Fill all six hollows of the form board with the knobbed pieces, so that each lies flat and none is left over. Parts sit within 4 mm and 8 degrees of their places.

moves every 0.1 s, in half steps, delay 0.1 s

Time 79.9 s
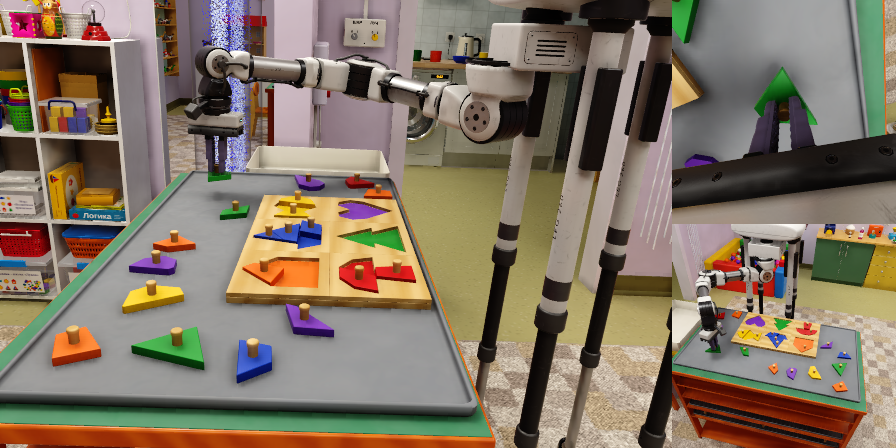C519 R441576550499600501400499502013e520529596

R577496439499428499500e519506518
R576496441500428500500e511508512
R576496441499428499500e507508507
R575498442500428497500
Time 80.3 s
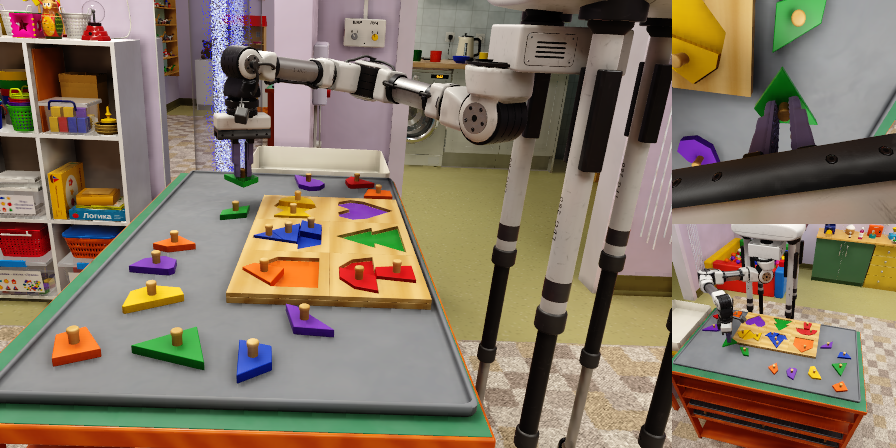C519 R457575538499600501412499452013e523530599

R574500445500430497500
R572498445500430500500
R572498445500430500500
R572500442499428499500
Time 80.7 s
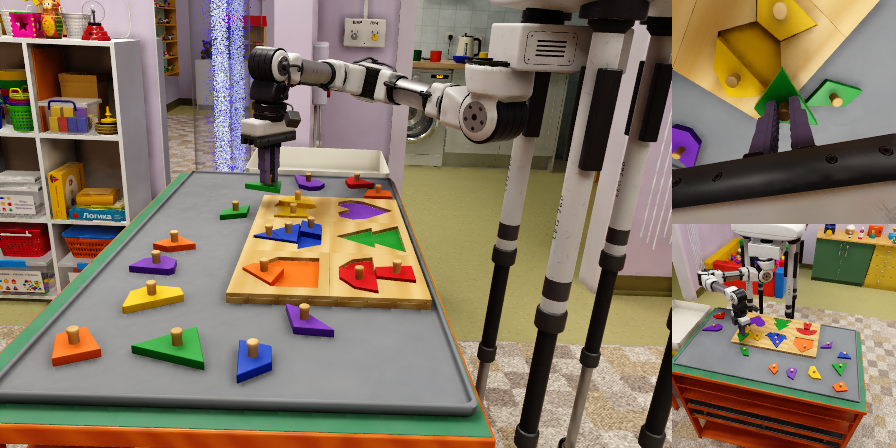C519 R472575526499600501448500415013e523531599

R573500443500428497500
R572500445499430499500
R572500445500430500500e486474485
R573502443500430500500e481468477
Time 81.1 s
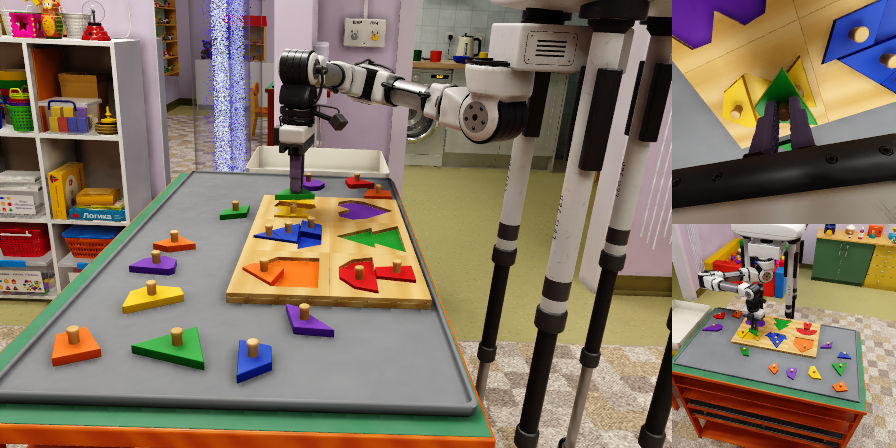C519 R487575514499600500497500400013e520530596

R575500442501430499500
R576500441499430499500
R576502441499430499500
R579504441499430499500
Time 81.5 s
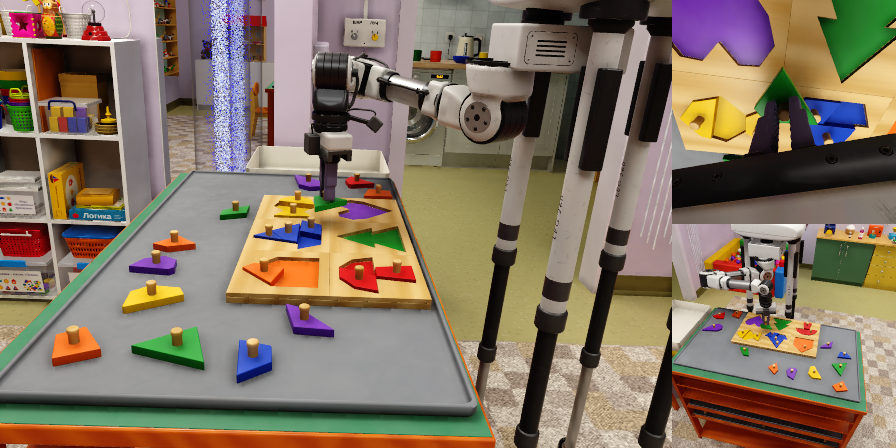C519 R503575501499600501547501412013e513528589

R582506438501430499500
R582508435500430500500
R579512438500434500500
R570516446499444499500
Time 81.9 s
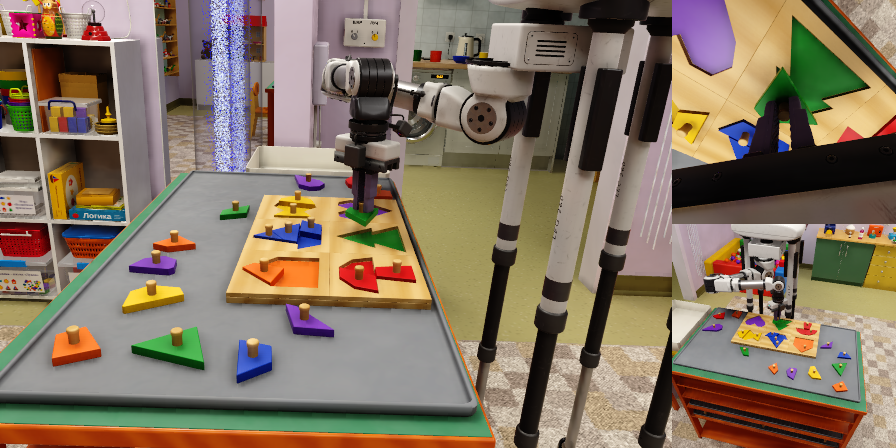C519 R517577490498600501581502441013e505528578

R548522464499464499500
R523524481499482499500
R507518493500492500500
hold
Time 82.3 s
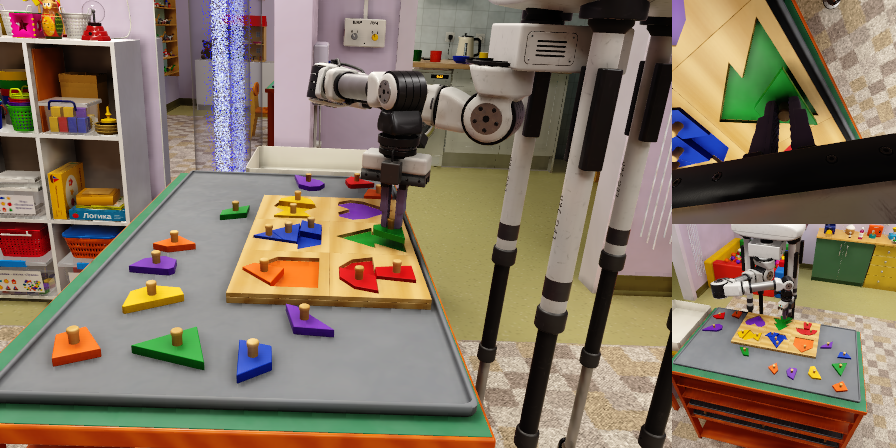C519 R528581481499600500594501467013e498531566

hold
hold
R499500501
R499504501
R500506500
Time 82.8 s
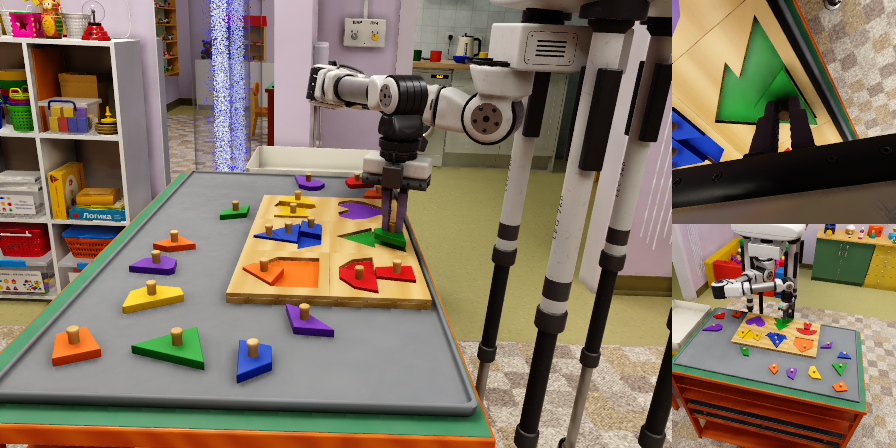C519 R528582481499600500595501468013e498531566

R500508500
R500508500
R500510500
R501510499
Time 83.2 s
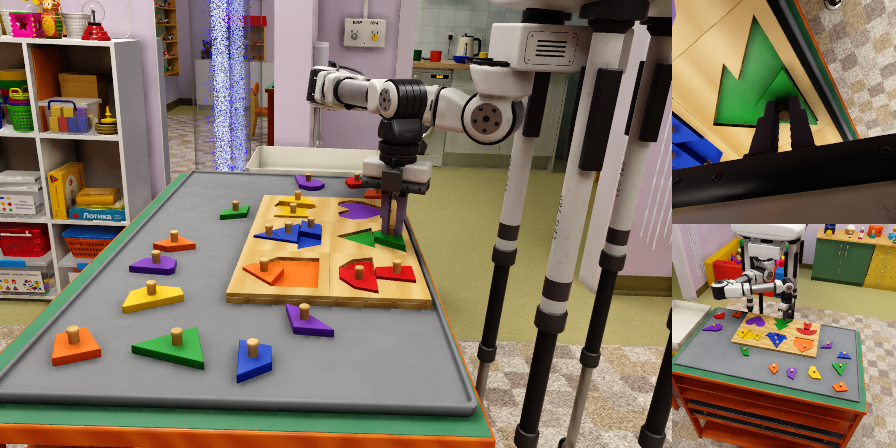C519 R528584481499600500595501468013e498532566

R503510497
hold
R501502499
hold
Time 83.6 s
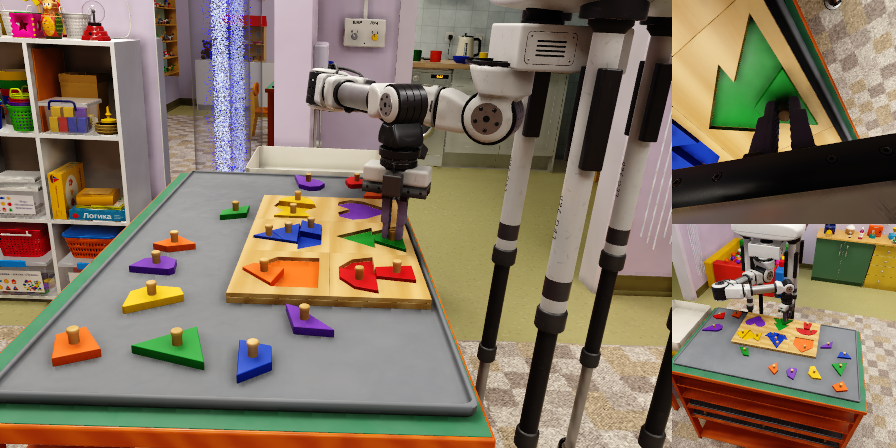C519 R528585481498600500595502468013e498532565

hold
R500500500500500500515
hold
hold
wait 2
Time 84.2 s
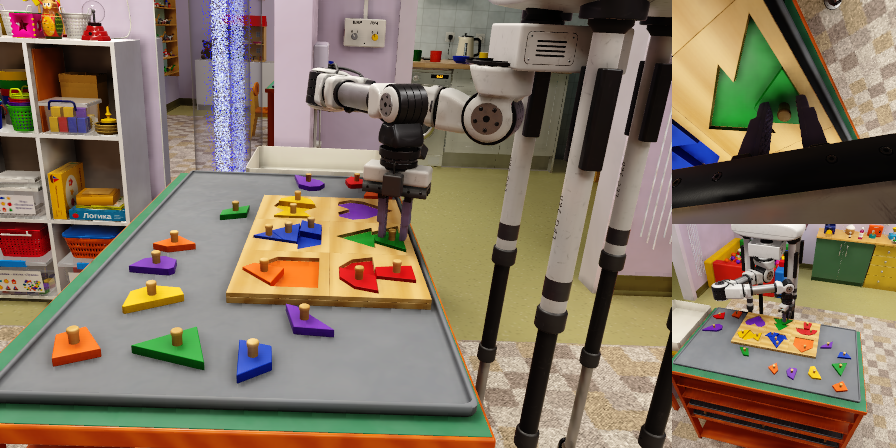C519 R528585481498600500595502468028e498532565

hold
R500486500
R500460500
R500442500
R500440500
